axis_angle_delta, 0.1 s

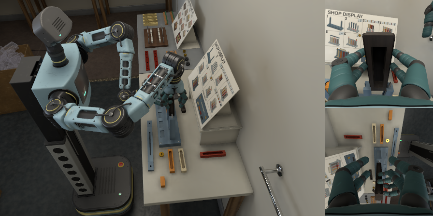R 532 -160 394, 0 0 -100, -100 0 0, 42, tips 19 -29 131, 19 29 131, -19 29 131, -19 -29 131. L 525 -37 328, 100 -1 -8, 0 -100 10, 51, tips 18 33 130, 19 -34 131, -19 -34 131, -19 33 131. Base. Camera 445 -917 1180, 3 68 -73, 100 -9 -4

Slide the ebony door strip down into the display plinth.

right position: 0.0 0.0 0.0; gripper: 4.2; thumb: 0.0 -0.1 0.0; index: 0.0 0.0 0.0; middle: 0.0 0.0 0.0; ring: 0.0 -0.1 0.0
left position: 0.0 -0.8 -0.5; rotation: 1.00 -0.02 0.00 3.1; gripper: 3.6; thumb: 0.0 -2.3 -0.6; index: 0.0 3.9 -1.5; middle: 0.0 3.8 -1.5; ring: 0.0 -3.9 -1.5
base: 0.0 0.0 0.0
